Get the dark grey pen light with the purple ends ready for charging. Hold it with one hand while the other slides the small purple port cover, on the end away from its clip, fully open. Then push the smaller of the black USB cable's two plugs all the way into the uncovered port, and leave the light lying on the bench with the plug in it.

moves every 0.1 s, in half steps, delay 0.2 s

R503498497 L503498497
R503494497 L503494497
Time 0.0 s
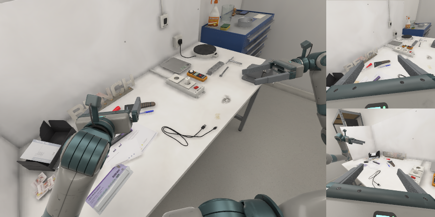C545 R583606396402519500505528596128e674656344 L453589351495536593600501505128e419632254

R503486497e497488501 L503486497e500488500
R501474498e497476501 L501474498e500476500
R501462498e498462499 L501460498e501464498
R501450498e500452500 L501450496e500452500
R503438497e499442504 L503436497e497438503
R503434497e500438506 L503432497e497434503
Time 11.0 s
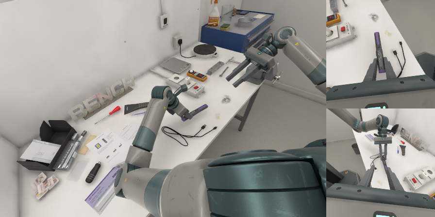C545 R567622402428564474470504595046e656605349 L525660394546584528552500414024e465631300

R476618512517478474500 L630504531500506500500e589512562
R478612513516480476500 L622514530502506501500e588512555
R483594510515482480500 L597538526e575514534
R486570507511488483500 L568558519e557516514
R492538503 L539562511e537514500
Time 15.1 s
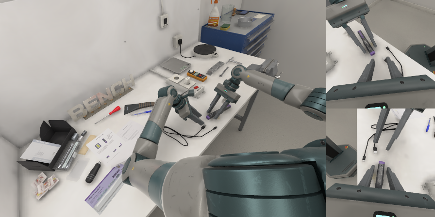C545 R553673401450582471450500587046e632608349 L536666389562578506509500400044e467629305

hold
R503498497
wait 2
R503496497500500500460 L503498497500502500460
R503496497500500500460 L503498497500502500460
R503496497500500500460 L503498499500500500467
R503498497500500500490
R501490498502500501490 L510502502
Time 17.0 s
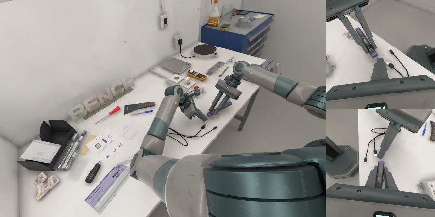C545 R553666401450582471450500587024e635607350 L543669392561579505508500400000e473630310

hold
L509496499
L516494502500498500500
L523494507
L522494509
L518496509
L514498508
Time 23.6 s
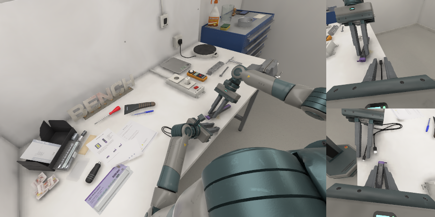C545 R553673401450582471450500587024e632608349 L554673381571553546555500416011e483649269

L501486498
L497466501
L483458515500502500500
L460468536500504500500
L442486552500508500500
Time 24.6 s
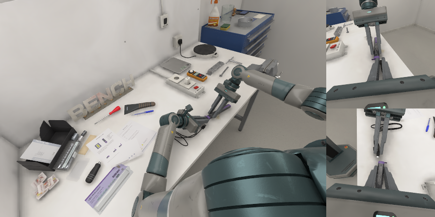C545 R553673401450582471450500587024e632607349 L542670393573553543551499414010e475644281

hold
hold
R501498496
hold
hold
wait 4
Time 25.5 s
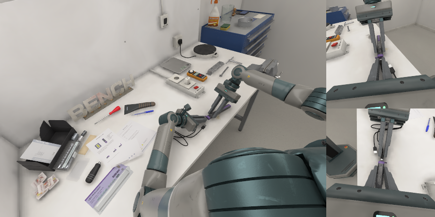C545 R553673401450582471450500587024e633608349 L542671395573553543551500414010e476644283

L506498502
L509498506
L512498507
L515498506
L514498503
L511498500
L508498497
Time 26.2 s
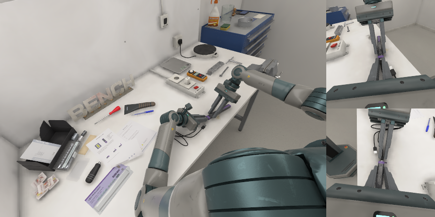C545 R553673401450582471450500587024e633608349 L544671396573553543551500414010e477644284

L509498495e510504502
L509498493e511504500
L509498493e511504500
hold
hold
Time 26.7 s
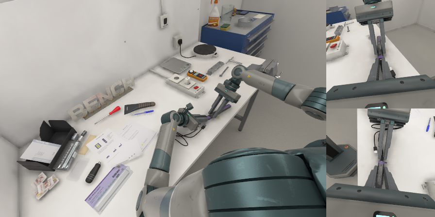C545 R553673401451582471450500586024e633607349 L545671396572553544552500414010e478644283

L506498500
L507498503
L509498506
L509498506
L509498504
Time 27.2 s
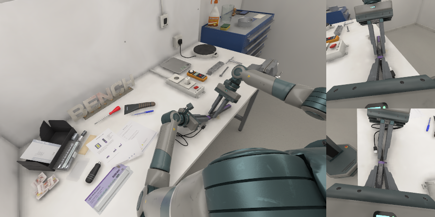C545 R553672401451582472450500587024e633607349 L545671396573554543551500414010e479644284

hold
L508498501503500499500
hold
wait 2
R495498491 L508498501
R493498491 L510498502
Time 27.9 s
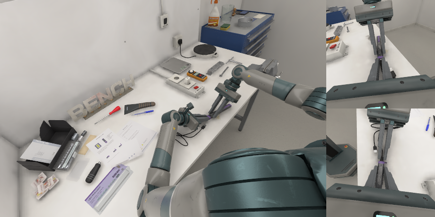C545 R554672402451582472450500587024e633607349 L545671397573553543551500414010e479644284

R491498490499500504500 L511498504
R489498489 L513498505
R487498488 L515498506501500496500
R486498488
R484498487 L517498505
R483498484498498506500 L517498505503500497500
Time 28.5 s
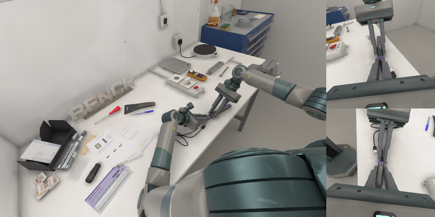C545 R554672402450582472451500587024e633608349 L545671397573553543551500414010e479644285

hold
L517498505
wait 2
R481498484 L517498505
hold
R479498483 L519498506
hold
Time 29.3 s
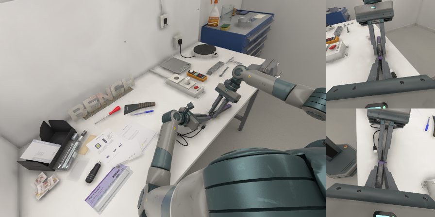C545 R553672402450582473451499587024e633608349 L546671397573553543551500414010e479644285

R479498483 L519498506
hold
L517498505502500494500
hold
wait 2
R483498484 L516498504
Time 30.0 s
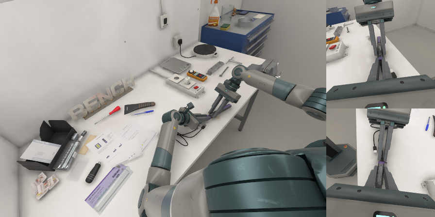C545 R553672402451583473451499587024e633608349 L546671398573553543551500414010e480644285

R484498487 L513498501503500499500
R487498488 L511498500
R491498490499498504500 L507498499
R495498491 L505498498500500500500
R498498495 L503498497
R501498496500500500500 L501498496
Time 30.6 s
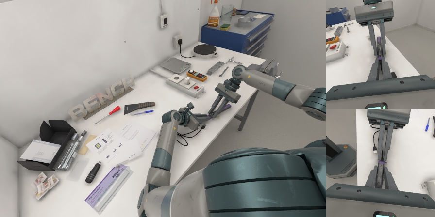C545 R553672401450582472450499587024e633608349 L546671397573553544551500414010e479645285

R504498500 L500498496500502500500
L498498495
hold
hold
R503496497 L503498499500500500500
hold
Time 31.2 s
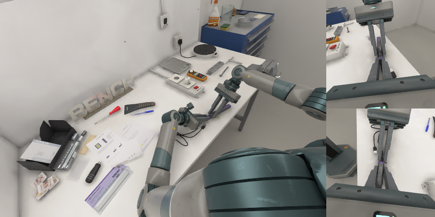C545 R553673401450582472450500587024e633608349 L546671397573553543551500414010e479644285

hold
L501498498
R501498496499500502522 L501498498500500500536
hold
hold
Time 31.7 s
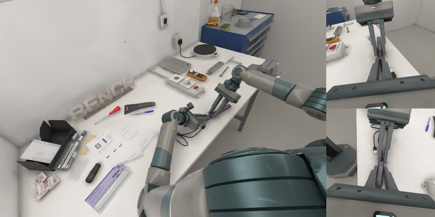C545 R553672401450582472450499587045e633608349 L546671397573553543551500414037e479644285

hold
R501496498 L501496496
R508478501 L496482494499500502500
R519456507 L491462490
R538432513 L496454494496500509500
R554420515 L507460499491500516500
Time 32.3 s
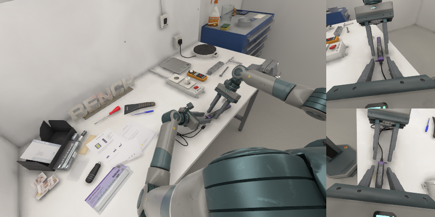C545 R553671402450582472450499587046e635607349 L545670397573553543551500414046e478644285

R579424517 L519474506486502524500
R601438517500498500500 L523486512484500528500
R616452517 L527494513484500530500
R623456515 L528498511483500532500
R624458513e574482499 L528498511483500532500
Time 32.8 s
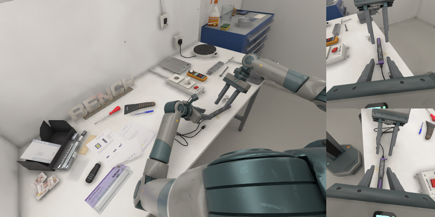C545 R568657405450582472450499587046e649603352 L547664398565566538550500414046e477640295

R624458513e570482498 L525500512484500530500
R620462514e562480497 L527514513486500524500
R615462514 L527532513491500518500
R597468511 L527542513494500510500
R575474507 L520544510
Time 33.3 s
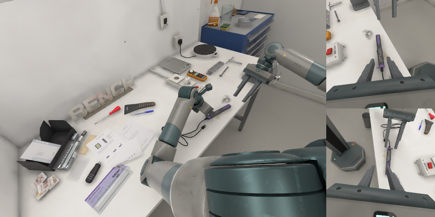C545 R596648410450582472450499587046e665600351 L553666401549582529550500414046e483636309

R544484503 L515530506
R522490500
hold
hold
hold
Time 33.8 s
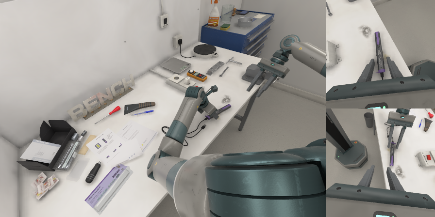C545 R606645411450582472450499586046e670597351 L556673403547584528551500414046e487637310

L501498498
hold
hold
R497500497
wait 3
L501498498500500500460
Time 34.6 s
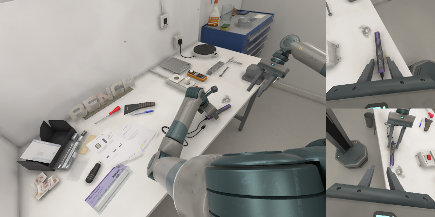C545 R605645411450582472450499586046e670597351 L556673403547584528551500414046e487637310

L501498498500500500460
L501498498500500500460
L501498498500502500490
L499496497500500500490
L491476494500500500490e500498504
L482448491
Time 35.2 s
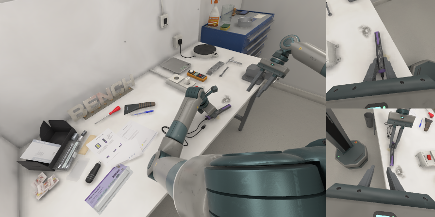C545 R605645411450582472450499586046e670597351 L556673403547584527550500414024e487637311

L472412484502498501500
R499496497 L463388481
L458374476500498500500e462468524
L456368476e465464529
L451366476498498499500
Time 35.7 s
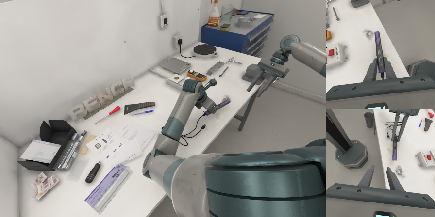C545 R605645411450582472450499586046e670597351 L551656400546584529552501414024e481633312

L448370473500496500500
L437378468e440448521
L424390459500496500500e415438507
L405408451e391432486
L391428445498496499500e374426460
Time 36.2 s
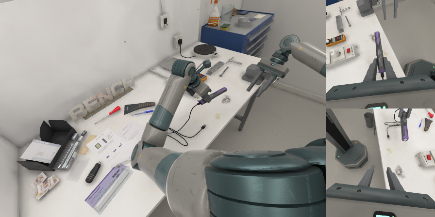C545 R605645411450582472450499586046e670597351 L539630394545584530554501416024e470623317

L382450439e377438435
L377466437498496499500
L375476435
L374480434500496500500
L374480434e420460394
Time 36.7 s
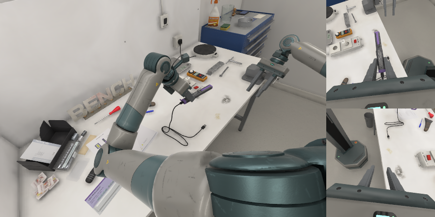C545 R605645411450582472450499586046e670597351 L512619381545584531556500417024e445611303

L374480434
L375480435500498500500
L375482436499496502500e446458394
L375482436e458464401
L375482435499496502500e473476407
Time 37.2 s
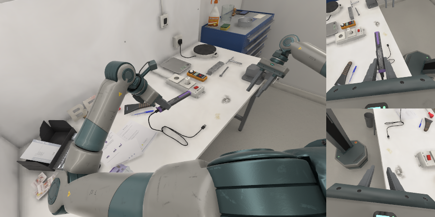C545 R605645411450582472450499586046e670597351 L487616368545583532558500418024e430602278

L375482435e482486415
L375482435500496500500e493496426
L373492440
L371504446497496501500e493488437
L374530460497494501500e492486445
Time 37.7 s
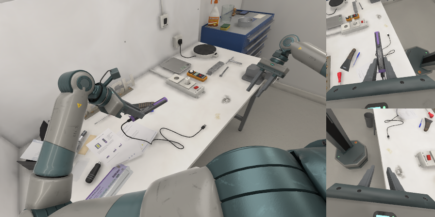C545 R605645411450582472450499586046e670597351 L461613355544583533560501420024e426600260

L380554475e498494458
L396582497499494502500
L410602515499494502500
L422616527499494502500
L431622532499494502500
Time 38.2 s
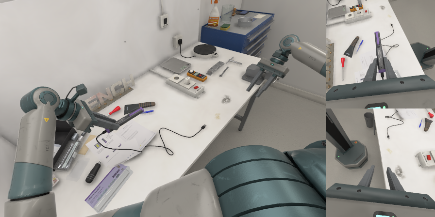C545 R605645411450582472450499586046e670597351 L436624351543583534562500422024e426599252

L435622534501494503500
L436624535501494503500
L438624535501494503500e518530551
L441624534499494502500e521532560
L453618531e522532563
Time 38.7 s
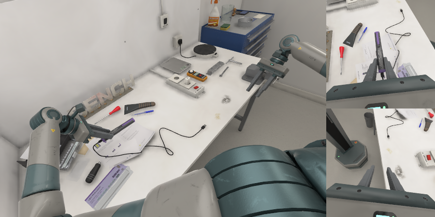C545 R605645411450582472450499586046e670597351 L422649359542583536565500424024e429604257

L467608528e524532559
L484586519
L496564511
L501536503
L503516499
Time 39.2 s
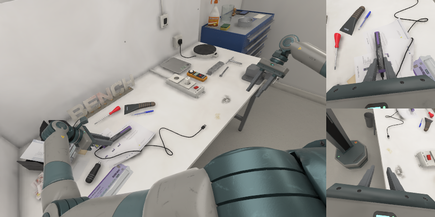C545 R605645411450582472450499586046e670597351 L414670364541584536566500425024e432609268

hold
hold
hold
hold
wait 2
L503498497
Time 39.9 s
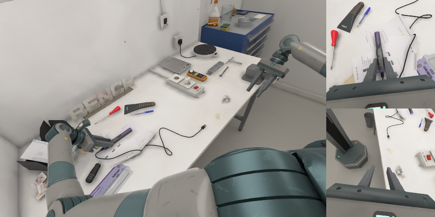C545 R605645411450582472450499586046e670597351 L414673364541584536566500425024e433610268

hold
hold
L503498497500500500522
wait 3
L500486496
L497464492
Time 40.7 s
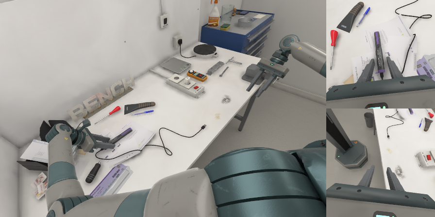C545 R605645411450582472450499586046e670597351 L414673364541584536566500425046e433610268

L488436487
L477412478
L465398469e471454480
L458396459e472452478
L457404457
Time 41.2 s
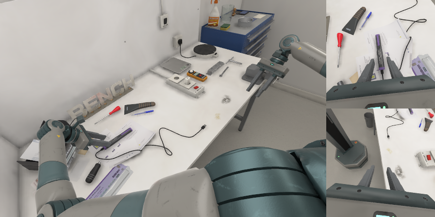C545 R605645411450582472450499586046e670597351 L411661361541584536566500425046e429604264

L463422463500500500500
L474444472
L487466484
hold
hold
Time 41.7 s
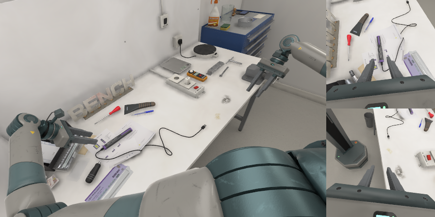C545 R605645411450582472450499586046e670597351 L403646354541584536566500425046e425597260

hold
hold
hold
hold
hold
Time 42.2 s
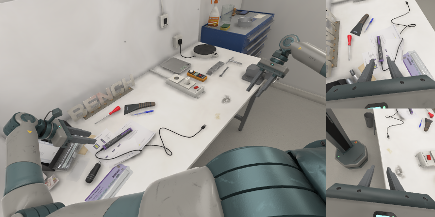C545 R605645411450582472450499586046e670597351 L403645354541584536566500425046e425596260

hold
hold
hold
hold
hold
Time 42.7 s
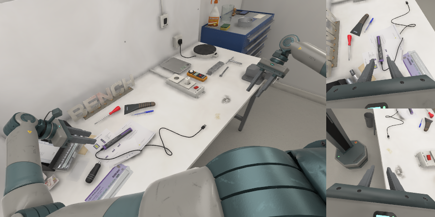C545 R605645411450582472450499586046e670597351 L403645354541584536566500425046e425596260

done
